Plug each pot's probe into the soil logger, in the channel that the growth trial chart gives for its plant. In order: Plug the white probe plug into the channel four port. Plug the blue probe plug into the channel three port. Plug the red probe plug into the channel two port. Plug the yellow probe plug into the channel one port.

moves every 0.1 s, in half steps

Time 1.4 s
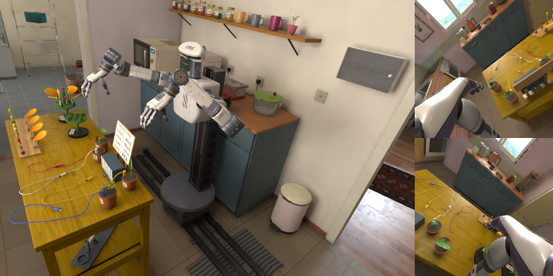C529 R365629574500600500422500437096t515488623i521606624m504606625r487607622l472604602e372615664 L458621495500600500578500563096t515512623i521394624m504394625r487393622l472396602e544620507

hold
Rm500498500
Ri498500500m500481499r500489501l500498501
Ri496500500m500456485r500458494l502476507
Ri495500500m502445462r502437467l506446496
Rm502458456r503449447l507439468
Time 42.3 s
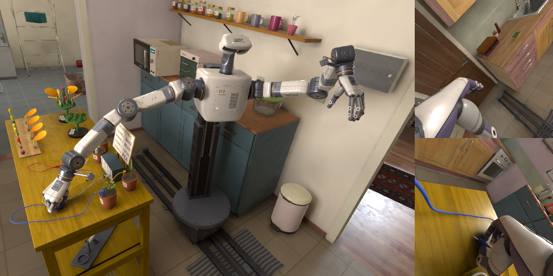C529 R366712444486599504472500404002t517533606i519558607m507544571r490540563l478539557e419624524 L644577477500600500468500595096t515512623i521394624m504394625r487393622l472396602e658580561

R524504521492500468500
R525504519492500470500m500500499
R522502516492498474500
R515502512494498481500
hold
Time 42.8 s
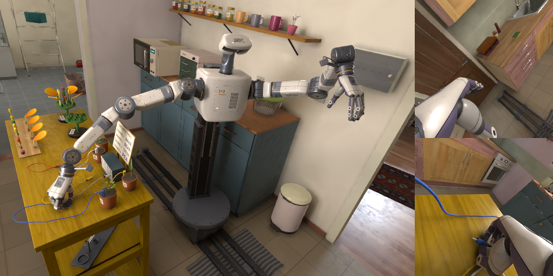C529 R372712448507600498473500404002t517534606i518558607m507544570r490540563l478539557e415624529 L644577477500600500468500595096t515512623i521394624m504394625r487393622l472396602e658580561

hold
R502502501
hold
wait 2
Ri500499500
Rt500499500i500501500
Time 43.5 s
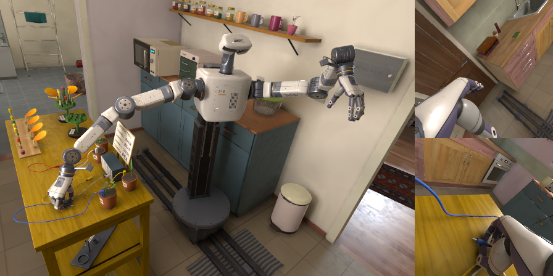C529 R372712448508600498473500404002t517534606i518558607m507544570r490540563l478539557e415624530 L644577477500600500468500595096t515512623i521394624m504394625r487393622l472396602e658580561

Rt500496501i500503500
Rt500495500i500505500
Ri499504500
Ri499503500
Rt500498500
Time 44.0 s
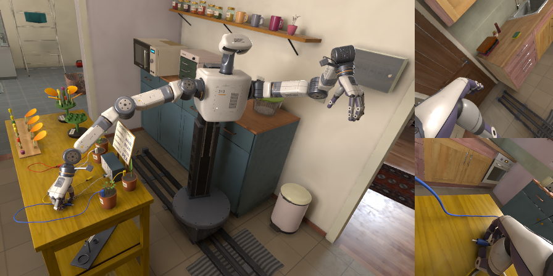C529 R372712448508600498473500404009t517529605i518562607m507544570r490540563l478539557e415624530 L644577477500600500468500595096t515512623i521394624m504394625r487393622l472396602e658580561

hold
R500500500501494503500
R500498500501488504500t500501501i500501501
R500500500502482507500
R500500500502480507500i500501501m500500501r500500501l500500501
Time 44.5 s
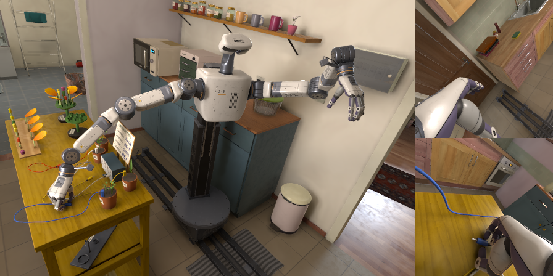C529 R372712448504600500481500402009t517529606i518563607m507544570r490540563l478539557e415625529 L644577477500600500468500595096t515512623i521394624m504394625r487393622l472396602e658580561

R500502500501484504500i500501500m500500502
hold
hold
hold
Rt500505500i500496501m499500502r500500502l501500502
hold
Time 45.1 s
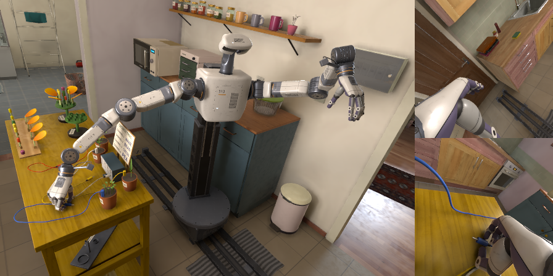C529 R372712448503600500486500401007t517531606i518562607m506544573r490540565l478539559e416626528 L644577477500600500468500595096t515512623i521394624m504394625r487393622l472396602e658580561

hold
Ri500495500m500500501
Rt500502500
Rt500498500i500495500
Rt500499499i500499499
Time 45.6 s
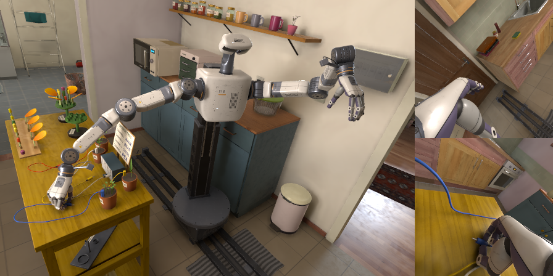C529 R372712448503600500486500401003t517533607i518558608m506543574r490540566l479539559e416626528 L644577477500600500468500595096t515512623i521394624m504394625r487393622l472396602e658580561

Rt501503498i501497498m500500498r500500498l500500498
Rt501507496i501495496m500500497r500500497
Ri501494497m500500497l501500497
R500500500t501506498i501493498m500500497r500500497
R500496500m500500497r500500497l501501498
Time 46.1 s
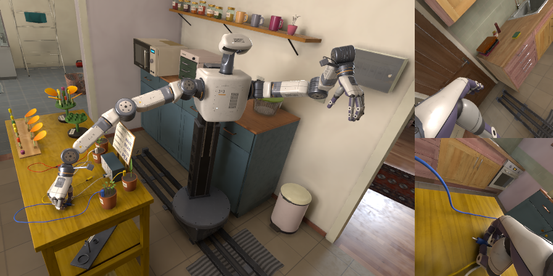C529 R372712448503600500486500401000t518535605i519557607m506544570r490540562l479539556e416626528 L644577477500600500468500595096t515512623i521394624m504394625r487393622l472396602e658580561

R502486505500498500500t500506498m500500497l501500498
R505468517498492499500t500507497i501493496m500500497r500500497l500500498
R510456537496482499500
R519454560492472497500t501508497m500500497r500501497l500500498
R527464575491464497500
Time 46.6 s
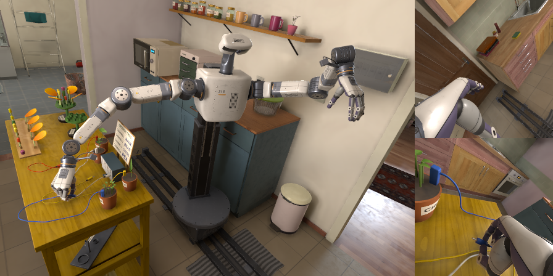C529 R374704456504600497500497400000t517535606i519556607m506544566r490540558l479540553e409616537 L644577477500600500468500595096t515512623i521394624m504394625r487393622l472396602e658580561

R527480579491460495500m500500497r500501498l500501498
R527496579491458495500
R525504581489460494500
R522506582489460496500i502492496m500501499r500501499l500501499
R522504582489460496500
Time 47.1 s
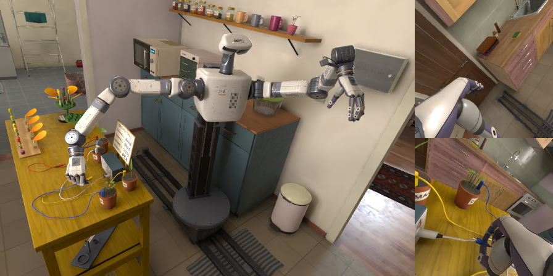C529 R381703476509599491533488406000t517535606i519556608m506544563r490542557l478541551e405605546 L644577476500600500468500595096t515512623i521394624m504394625r487393622l472396602e658580561

R527504579491460497500
R532504579491460497500r499501499e494488517
R534504567493464495500e494494517
R535502551493472495500e496492518
R527502531497482497500e499492508
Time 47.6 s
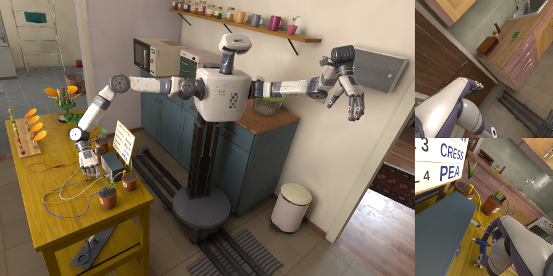C529 R389704492515598487557481420000t517535606i520556608m506545563r490542556l478541551e404601551 L644577477500600500468500595096t515512623i521394624m504394625r487393622l472396602e658580561

R514500514
hold
hold
hold
R503502503500508500500
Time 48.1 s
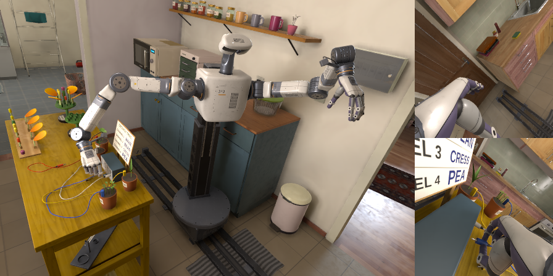C529 R390704492516598487559480422000t517535606i520556608m506545563r490542556l478541551e404601551 L644577477500600500468500595096t515512623i521394624m504394625r487393622l472396602e658580561

R506500506503518499500
R507498509503524499500
R508498507501524498500
R510500508500516500500
R512500508500506500500
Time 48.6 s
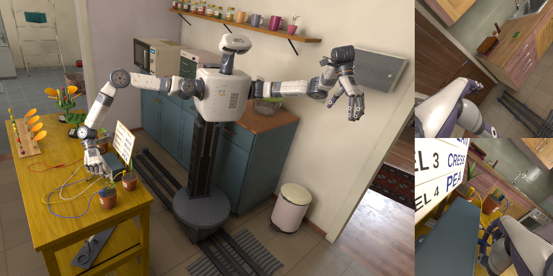C529 R392704494514598486545481413000t517535606i520556608m506545563r490542556l478541551e403596555 L644577477500600500468500595096t515512623i521394624m504394625r487393622l472396602e658580561

R510498508500496500500
R510500508499492502500
R507500505499492502500
hold
hold
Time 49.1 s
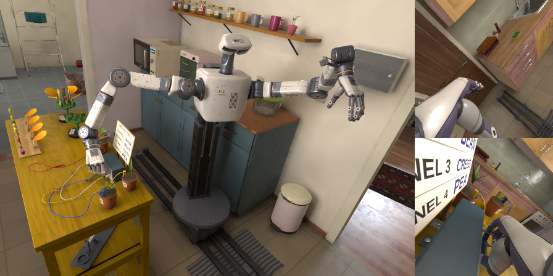C529 R393703495514598486549481415000t517535606i520556608m506545563r490542556l478541551e403595555 L644577476500600500468500595096t515512623i521394624m504394625r487393622l472396602e658580561

R505500504498496499500t502509496i501491495
R508500507497490501500t503515492i502486491m500500501r500500501
R513500511499488502500t503516491i502484490r500501500
R515500512499488502500t503516491
R517500512m500500499
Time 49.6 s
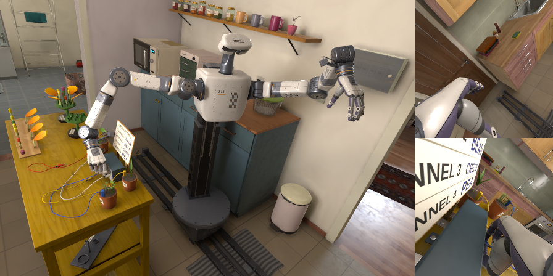C529 R395703496514598486555481419000t517536605i519556608m506545564r490543556l478541551e403595555 L643577476500600500468500595096t515512623i521394624m504394625r487393622l472396602e658580561

R520502515
R518500515
R517502512
hold
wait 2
R509502505
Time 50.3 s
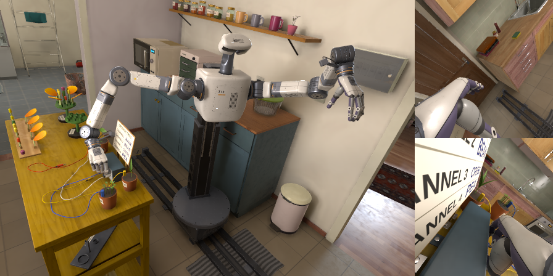C529 R396703498514598486555481419000t515537605i518556608m506545562r490543556l478541551e403594556 L643577476500600500468500595096t515512623i521394624m504394625r487393622l472396602e658580561

R502502501
R499502497500498500500
R497502497
R497502497
R497502497
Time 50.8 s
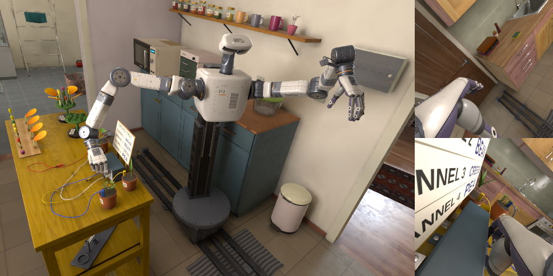C529 R395703497514598486556481419000t517536605i519556608m506545562r490543556l478541551e403595555 L644577477500600500468500595096t515512623i521394624m504394625r487393622l472396602e658580561

hold
hold
R502502501t502508497i502491495
R503502503t499500500i500499500
Rt500498500i500502500
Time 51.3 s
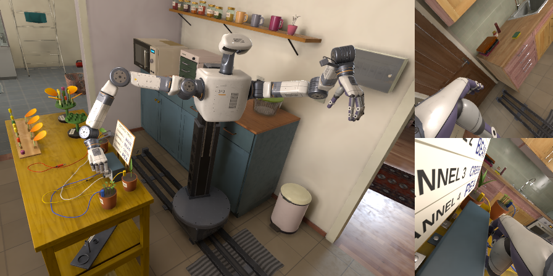C529 R396703497514598486556481419001t516535606i519557608m506545562r490543556l478541551e403595555 L644577477500600500468500595096t515512623i521394624m504394625r487393622l472396602e658580561

R501502503t500496501i499504499
R497502501t501497500
R494498498
R485486488499500502500t501501499
R472470482499502504500i500500501
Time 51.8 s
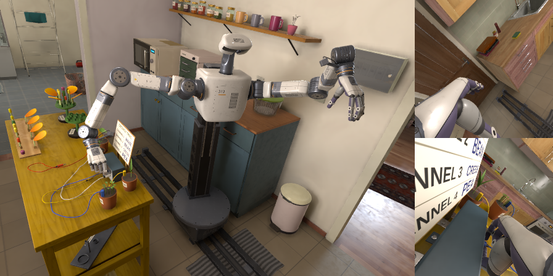C529 R394702496513598486556481419005t517533605i518560607m506545562r490543556l478541551e403595555 L644577477500600500468500595096t515512623i521394624m504394625r487393622l472396602e658580561

R446460485499508510500t500501500i499502500m500499505r500500503l501498502
R424458494498512516500t500499501m500499506r500497506l501498505
R407470512499514521500i500501500m500500506r500499504l501498505
R398482524500516523500m500500506r500498506
R395494533500516523500m500500506r500499505l500500502
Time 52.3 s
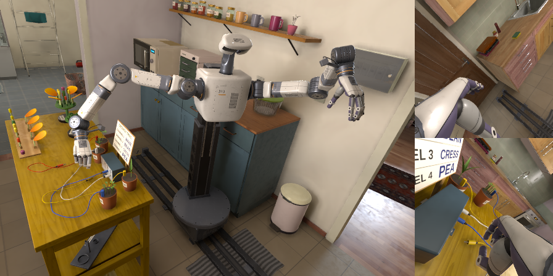C529 R373695498497599485549488414006t517532606i518562608m506544571r490541563l479539556e404591557 L644577477500600500468500595096t515512623i521394624m504394625r487393622l472396602e658580561

R397500534500516525500m500500502r500498503l500500502
R399502534500516525500m500500502r500500502
R398502536500518525500l501500502
R398504536498518525500m500500502
R399514534498516525500
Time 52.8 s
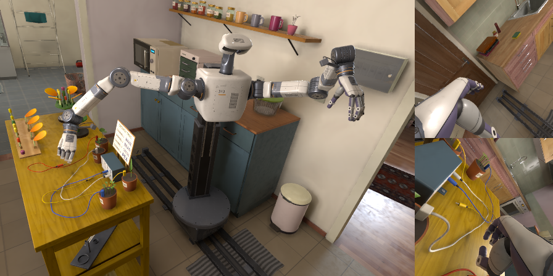C529 R347695506475596486538496408006t517532606i518562608m506543574r490540566l479539559e403595557 L644577477500600500468500595096t515512623i521394624m504394625r487393622l472396602e658580561

R412528526499514521500l500500501
R427538521500512517500
R442542516502508513500
R455540508500506511500
R473536503
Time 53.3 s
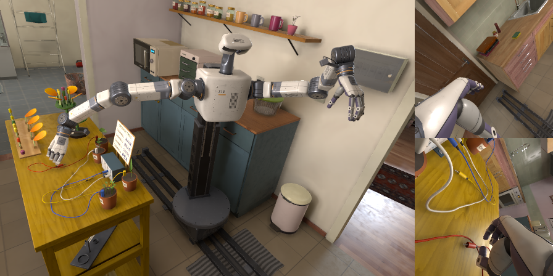C529 R331703510463592488531500405006t517532606i518562608m506543574r490540566l479539560e406613546 L644577476500600500468500595096t515512623i521394624m504394625r487393622l472396602e658580561

R487524506
R497510503499500502500
R499500502
hold
R500500500t500495500i499505500
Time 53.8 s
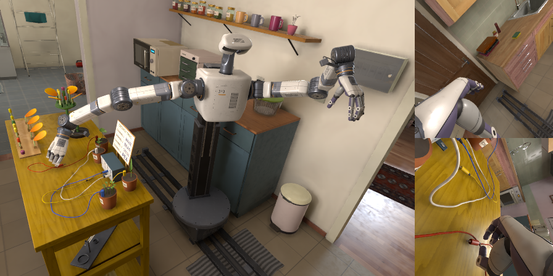C529 R330705511462592488531500405006t517532606i518562608m506543574r490540566l479539560e407620545 L644577477500600500468500595096t515512623i521394624m504394625r487393622l472396602e658580561

R501508498t500494501i499506500
R500518500500498500500
R502526501t500498500i500502500
R502528501
R500522500
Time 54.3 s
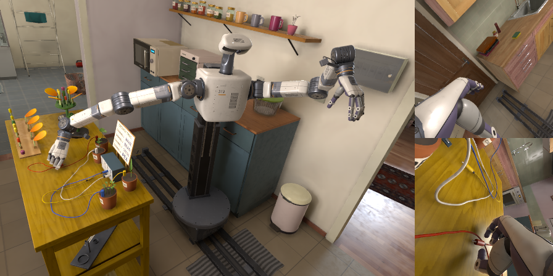C529 R330709511462592487532500405015t517526607i517568608m506544574r490540566l479539560e408625545 L644577477500600500468500595096t515512623i521394624m504394625r487393622l472396602e658580561

R500516500e502516513
hold
hold
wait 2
Rt500505500i500495500
hold
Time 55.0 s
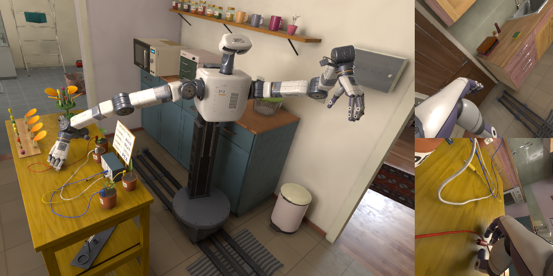C529 R330711511462592487532500405013t517527606i517567607m506544574r490540566l479539560e408627547 L644577477500600500468500595096t515512623i521394624m504394625r487393622l472396602e658580561

hold
Ri501495500
Rt500501500
Rt500502500i500496501
Rt500503500i500496501
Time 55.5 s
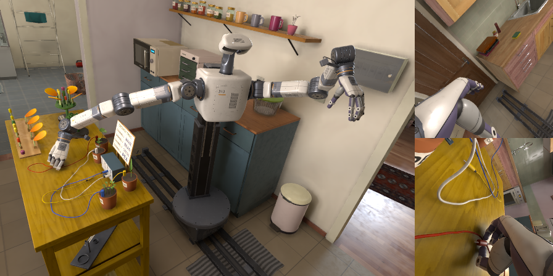C529 R330711511462592487532500405005t517532607i518560607m506544574r490540566l479539560e408627547 L644577477500600500468500595096t515512623i521394624m504394625r487393622l472396602e658580561

Rt500503500i500496501
Rt501498500i501495500
Rt500500499i500499499
Rt501502498i501497498m500500498r500500498l500501498
Rm500500497r500500497
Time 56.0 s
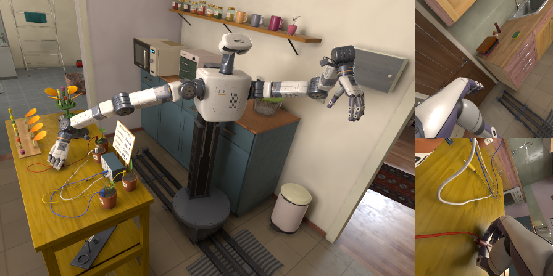C529 R330711511462592487531500405003t517532606i518558607m506544574r490540566l479539559e408627547 L644577477500600500468500595096t515512623i521394624m504394625r487393622l472396602e658580561

Rm500500497l501500497
R499498502m500500497r500500497l501500498
R504490499501500498500m500500497l500501498
R512478496503498492500r500501498
R527468488505498485500
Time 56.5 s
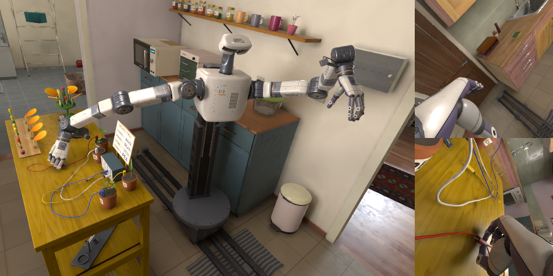C529 R331710511463592488532500405002t518534605i519558608m507544569r490540562l479540556e407624546 L644577477500600500468500595096t515512623i521394624m504394625r487393622l472396602e658580561

R548466485510496478500
R567468479512494472500
R576476476512492470500
R581486473511492468500e494456511 Le500502500
R584498472512492466500
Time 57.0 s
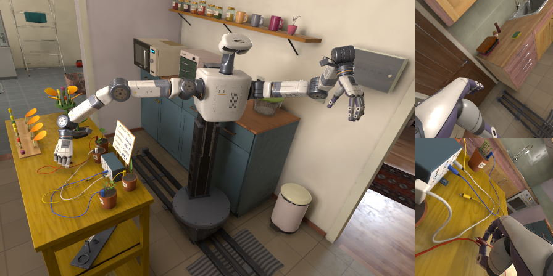C529 R347703506484599495536501407002t518534605i519558608m507544569r490541561l478540555e405608548 L644577477500600500468500595096t515512623i521394624m504394625r487393622l472396602e658580561

R585512475514492467500
R581524473511494470500
R562530479508496477500
R543534485505496485500
R522530491503498492500
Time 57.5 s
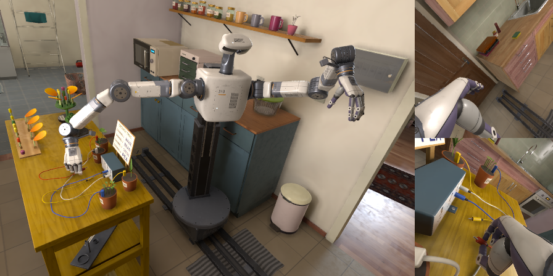C529 R364708501505600503541500409002t518534605i519558608m507544569r490541561l478540555e405610546 L644577477500600500468500595096t515512623i521394624m504394625r487393622l472396602e658580561

R510524497
R502514501
hold
hold
R500504500
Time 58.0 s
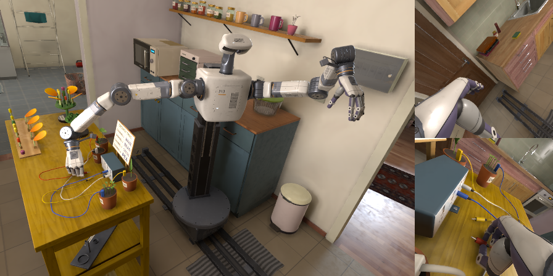C529 R366712501507600503541500409001t518534605i519557607m507544569r490541561l478540555e406613545 L644577477500600500468500595096t515512623i521394624m504394625r487393622l472396602e658580561

hold
Rt500502500i500498500
Rt500504499i500496499m500500498r500500499l501500499
Rt500507498i501493498m500500497r500501497l501500498
R500502500i501493497m500500497
R500496500m500500497r500501497l500501498
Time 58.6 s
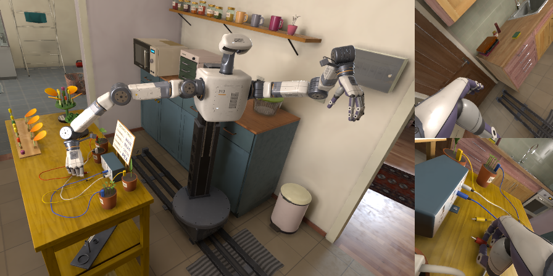C529 R366711501507600503541500409000t518535605i519556608m507544566r490542559l479541554e406613545 L644577477500600500468500595096t515512623i521394624m504394625r487393622l472396602e658580561

R504482499498498499500i501493496l500501498
R511464500496496499500i501494497m500501498r499501498
R528454493491488497500t500503499i501496498l500500498
R545456486483480494500l500500499
R560476485478476490500m500500501l500500501
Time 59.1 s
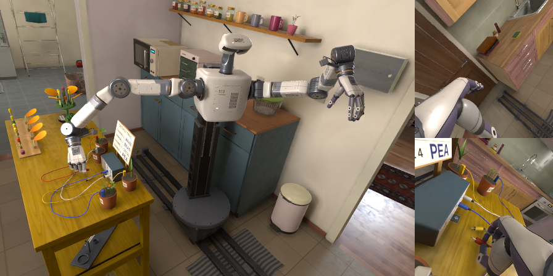C529 R371704499509600498548494412001t518535606i519557608m507545563r490543556l478541551e405604548 L644577477500600500468500595096t515512623i521394624m504394625r487393622l472396602e658580561

R565496491478476490500r500500501
R561506502482480491500
R544504513489488496500
R526500516
hold
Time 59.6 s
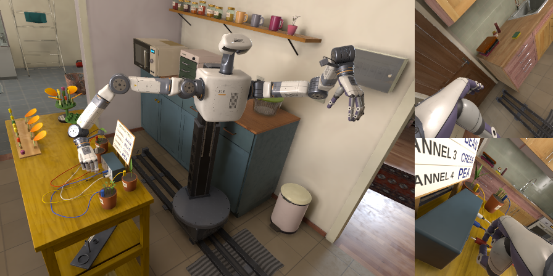C529 R384704500515598487559481421001t518535606i519557608m507544564r490543558l478542552e404601550 L644577477500600500468500595096t515512623i521394624m504394625r487393622l472396602e658580561

hold
hold
R501502498501498498500
hold
R503498503501502496500
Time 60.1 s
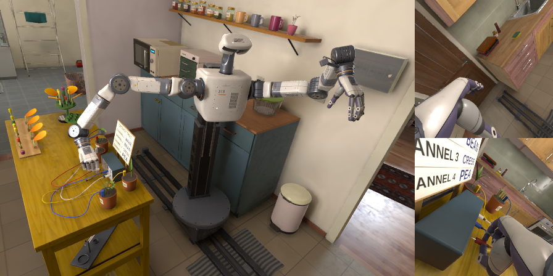C529 R384704500516598487559480422001t518535606i519557608m507544564r490543558l478542552e404601550 L644577477500600500468500595096t515512623i521394624m504394625r487393622l472396602e658580561

R506496506507506492500
R510496508508506490500
R512498508
R511500510
R511500510
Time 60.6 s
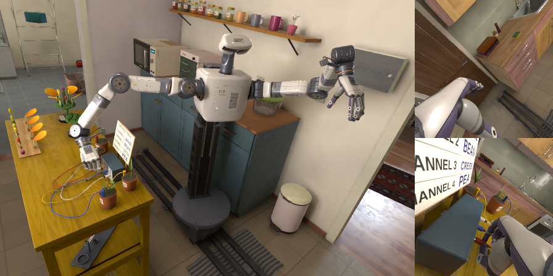C529 R386703502520597490556480419001t518535606i519557608m507544564r490543558l478542552e404600550 L644577477500600500468500595096t515512623i521394624m504394625r487393622l472396602e658580561

R508500507
R505500504501500498500
hold
hold
Rt501503499
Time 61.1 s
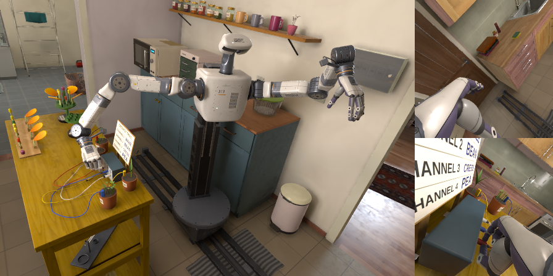C529 R387703503521597491556480419001t517535606i519557608m507544564r490543558l478542552e404599551 L644577476500600500468500595096t515512623i521394624m504394625r487393622l472396602e658580561

Rm500500501
hold
Rt502505498i501495497m500500499
R506500502t502504498i501496498r500500499l501500499
R509500505t501503498i500497498m500500499
R512500508t501504498i500496498
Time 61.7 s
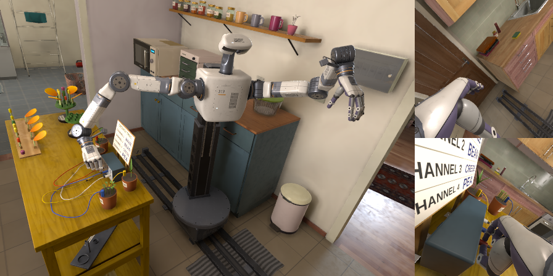C529 R388703503521597491556480419001t517535606i519557608m507544564r490543557l478542552e404599551 L644577476500600500468500595096t515512623i521394624m504394625r487393622l472396602e658580561

R513498511t501505498i500495497
R511498510i501494497m500500499
Rt502506497
Rt502507497i501493496r500501499
Rt502508497
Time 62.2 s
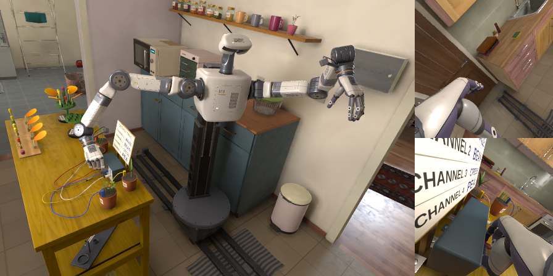C529 R390703505521597491556480419001t518535606i518556608m507544563r490543556l479542551e404597552 L644577477500600500468500595096t515512623i521394624m504394625r487393622l472396602e658580561

Rt501507497l500500499
Rt501504499i501496498m500501500
Rt501503499i500497498r500499500l500500501
Rm500500501r500499501
Rt501502499i501498499l500500501
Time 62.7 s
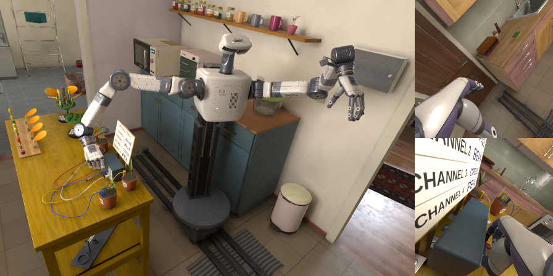C529 R390703505521597491556480419001t518535606i518557608m507545563r490542557l478542552e404597552 L644577477500600500468500595096t515512623i521394624m504394625r487393622l472396602e658580561

Rt500501500i500499500m500499500r500501500l500500499
Rt500498500i500502500m500500499r500501499
Rt500496502i499503500
Rt500497501
Rt500498500
R498502499t500501499i500502500m500499505r500498504l500500501
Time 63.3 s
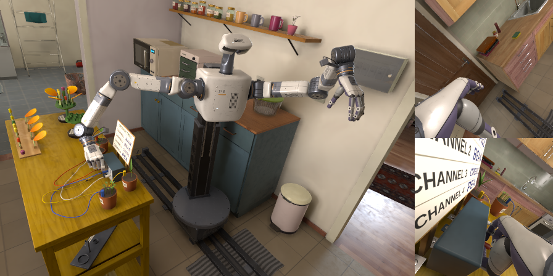C529 R390703505521597491556480419006t517531607i518560608m507545563r490543556l478542551e404597552 L644577477500600500468500595096t515512623i521394624m504394625r487393622l472396602e658580561

R497504497499498502500m500498507r500499504l501498505
R495504496499498504500m500499509r500498506l501499504
R492502493499498504500r500499505l501498506
R492502493499498504500r500498503
Ri499501500r500500502
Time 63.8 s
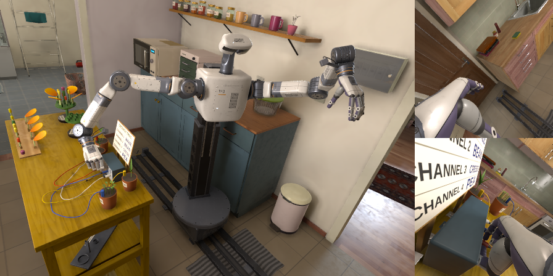C529 R389703503519598490557481420005t517532606i518561608m507543572r490541563l479539557e404598551 L644577477500600500468500595096t515512623i521394624m504394625r487393622l472396602e658580561

R497502497r500500501
hold
Ri500502500
hold
R502502501
hold
R502504501
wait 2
R503502499500500500500t500505500i500497501m500500502r500500502l500500502
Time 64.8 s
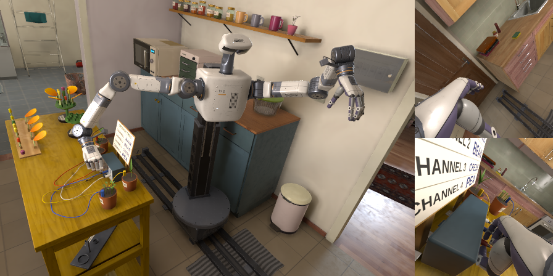C529 R388704503518598489557481420005t517532606i518562607m507543573r490541564l479539558e404598551 L644577477500600500468500595096t515512623i521394624m504394625r487393622l472396602e658580561

Ri500496501
Ri500496500
Rt500498500i500499500
Rt501503497i501495497m500500499r500500499l501500499
R500502500t501510493i502489493m500500497r500500497l501500497
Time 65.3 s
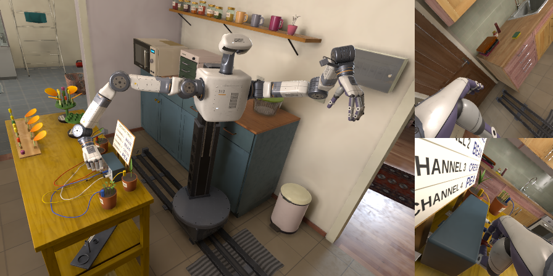C529 R388704503519598489557480420001t517534606i518558608m507543574r490541566l479539560e404598551 L644577477500600500468500595096t515512623i521394624m504394625r487393622l472396602e658580561

Rt502516491i503485491
R501500503i503487492m500500497r500500497l501500497
R503498503t502511495i502489494m500500497r500500497l501501497
R509498505t501508497i501492496m500500497r500500497
R514500509t502509496i502490495m500500497r500500497l500500498
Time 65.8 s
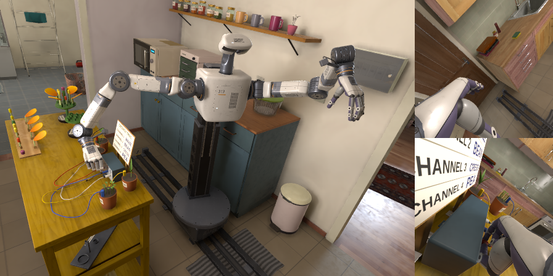C529 R388704503518598489557481420000t517537605i518557607m507543570r490540562l479539555e404598551 L644577477500600500468500595096t515512623i521394624m504394625r487393622l472396602e658580561

R519500513t502511494i502488493m500500497r500500497l500500498e495494513
R520500515t503513493i503487492m500500497l500500498
R520500515t504514492i502485490m500500497r500501497l500501498
R518502515i500486491m500500497
Rt507514493m500501498l500501499
